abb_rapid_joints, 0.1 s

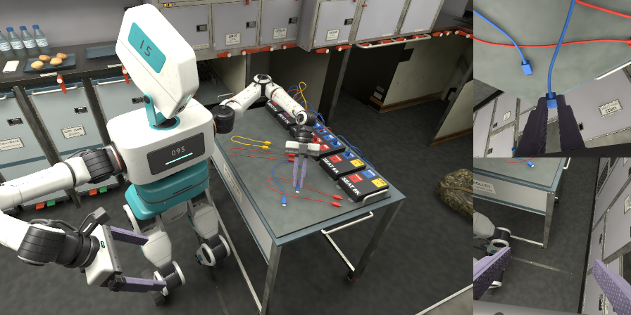R joints 136 68 -119 100 -40 78 126, 429 -228 1068, 6 62 -78, 99 -10 0, 128. L joints 81 115 -83 123 -61 56 134, 355 390 918, 45 -45 -77, 72 70 1, 15. Torso joints 291. Base. Camera 858 -284 1728, -62 45 -64, 59 81 1
T_ROB_R: MoveAbsJ [135.8,67.6,-118.8,100.4,-40.1,77.7,125.8], vmax, fine, tool0;
T_ROB_R: g_MoveTo 128.0;
T_ROB_L: MoveAbsJ [80.9,114.6,-83.3,123.0,-60.8,56.5,133.8], vmax, fine, tool0;
T_ROB_L: g_MoveTo 14.8;
Set_torso [290.7];
Set_base [0.0,0.0,0.0];

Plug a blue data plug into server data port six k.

T_ROB_R: MoveAbsJ [135.8,67.6,-118.8,100.5,-40.1,77.5,125.8], vmax, fine, tool0;
T_ROB_L: MoveAbsJ [83.7,115.6,-73.7,121.6,-60.4,68.1,135.4], vmax, fine, tool0;
T_ROB_L: g_MoveTo 0.0;
Set_torso [292.0];
